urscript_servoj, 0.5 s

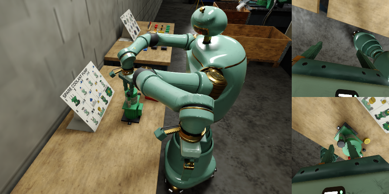R joints 107 -10 -93 65 -115 109 172, 468 112 257, 0 0 -100, 75 -67 0, 42. L joints 111 14 68 109 25 129 5, 205 580 359, 0 0 -100, 0 -100 0, 110. Torso joints 318. Base. Camera 299 899 853, 7 -78 -63, -99 -10 2
servoj([1.8616, -0.1737, -1.6202, 1.1431, -2.0125, 1.9074, 2.9987]) # right
rq_move(159) # right
servoj([1.9332, 0.2457, 1.1864, 1.9104, 0.4319, 2.2582, 0.0923]) # left
rq_move(0) # left
set_torso([0.318])
set_base([0.000, 0.000, 0.0000])

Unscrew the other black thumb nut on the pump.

servoj([1.7417, -0.1625, -1.5146, 1.1656, -2.2209, 1.9921, 3.0078]) # right
